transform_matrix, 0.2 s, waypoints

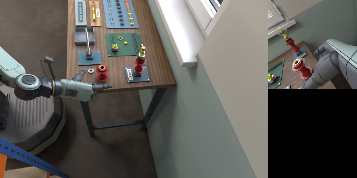R 554 -228 831, 58 64 -50, 72 -69 -5, 81, tips 20 -13 148, 20 123 149, 8 53 93, -13 49 80. Base. Camera 529 -666 1467, 23 48 -85, 96 -24 13
matrix: 0.380 0.720 0.581 0.554 0.328 -0.692 0.643 -0.228 0.865 -0.054 -0.499 0.831; gripper: 0.081; thumb: 0.020 -0.013 0.148; index: 0.020 0.123 0.149; middle: 0.008 0.053 0.093; ring: -0.013 0.049 0.080
base: 0.000 0.000 0.000

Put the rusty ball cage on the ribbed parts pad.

matrix: 0.380 0.720 0.580 0.554 0.328 -0.692 0.644 -0.228 0.865 -0.054 -0.499 0.832; thumb: 0.020 -0.012 0.148; middle: 0.008 0.052 0.090
